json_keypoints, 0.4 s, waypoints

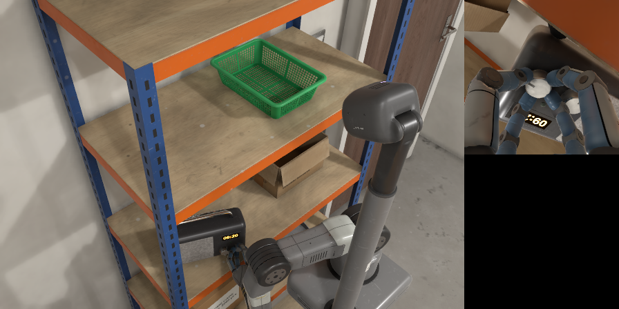R 314 178 1004, 91 -42 1, 40 88 23, 21, tips 0 -21 123, 16 0 122, 0 13 123, -17 0 123. Camera -319 733 2252, 55 -46 -70, -65 -76 -1
{"arm": {"points": [205.0, 228.3, 1002.5, 305.9, 160.3, 998.9, 322.3, 196.2, 1008.3], "thumb": [0.0, -20.9, 122.7], "index": [16.3, 0.0, 122.0], "middle": [0.0, 13.1, 122.7], "ring": [-16.9, 0.0, 123.3]}}

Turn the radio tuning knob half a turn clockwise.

{"arm": {"points": [203.8, 225.6, 1000.2, 308.9, 167.0, 991.2, 316.3, 183.1, 1009.6], "thumb": [0.0, -7.3, 116.5], "index": [0.4, -0.5, 113.5], "middle": [-1.0, -4.9, 112.7], "ring": [4.0, -0.5, 111.8]}}
